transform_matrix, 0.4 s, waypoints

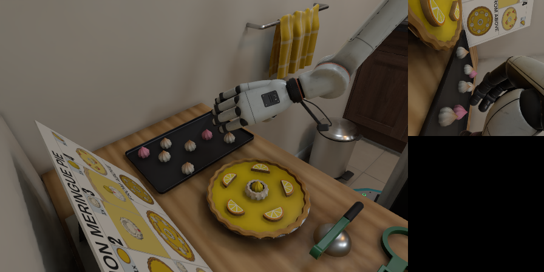R 486 -522 928, -5 -75 -66, 96 -22 18, 47, tips 21 32 176, 30 101 178, 6 101 178, -18 102 173, -40 104 155. Camera 991 -122 1370, -56 -57 -60, -68 73 -6
matrix: 0.282 0.958 -0.046 0.486 0.623 -0.220 -0.750 -0.522 -0.729 0.183 -0.659 0.928; gripper: 0.047; thumb: 0.021 0.032 0.176; index: 0.030 0.101 0.178; middle: 0.006 0.101 0.178; ring: -0.018 0.102 0.173; little: -0.040 0.104 0.155

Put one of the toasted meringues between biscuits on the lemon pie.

matrix: 0.277 0.959 -0.050 0.485 0.615 -0.217 -0.758 -0.522 -0.738 0.179 -0.651 0.904; thumb: 0.022 0.032 0.176
